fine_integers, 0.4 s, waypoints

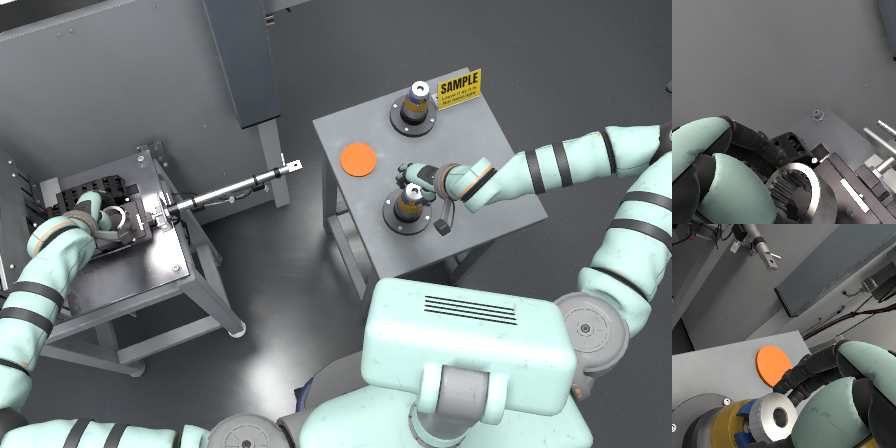R 440 -176 121, -1 -2 -100, 90 44 -2, 41, tips 13 13 105, 18 67 106, 3 66 106. L 567 373 153, 1 -16 -99, -100 -2 0, 44, tips 13 -9 105, 17 -65 105, 3 -65 105. Base. Camera 107 121 1155, 30 -12 -95, -34 -94 1
43950,-17581,12100,16602,26634,-313,4104,1325,1252,10469,1784,6664,10565,315,6569,10562,56681,37322,15292,21607,-21213,1769,4354,1257,-886,10468,1714,-6490,10536,323,-6510,10476,0,0,0

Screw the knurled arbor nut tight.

44051,-17566,12150,7574,30486,-91,4092,1334,1181,10467,1786,6637,10571,366,6555,10559,56743,37398,15294,21604,-21206,1767,2930,1350,-3000,10170,1699,-5281,10339,387,-5543,10200,28,2,-9
